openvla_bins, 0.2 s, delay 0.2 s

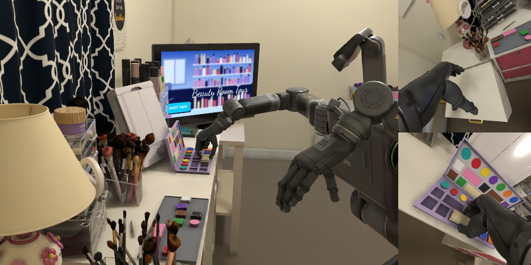R 26 95 1618, -2 96 27, -100 -5 8, 15, tips 15 26 124, 15 67 125, 7 45 65, -10 43 57, -22 41 52. L 218 133 793, -2 96 28, 97 -4 24, 96, tips 15 12 123, 21 -106 124, 4 -106 125, -13 -107 122, -28 -104 102. Camera 568, 3 -96 -28

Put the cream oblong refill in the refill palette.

128 131 129 128 129 128 1 128 128 128 128 128 128 128 128 128 128 128 128 128 128 128 128 128 128 128 128 128 255 128 128 128 128 128 128 128 128 128 128 128 128 128 128 128
